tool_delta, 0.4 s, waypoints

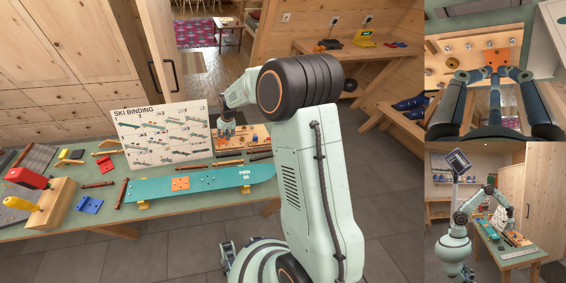R 67 609 528, 0 99 15, -88 -7 48, 6, tips 0 -14 147, 11 6 147, -6 3 147. Base. Head -9 52. Camera 678, 0 78 62, 100 0 0

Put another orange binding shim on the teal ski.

R499501500500500500517t500489500i509506499m485508499 B500500500
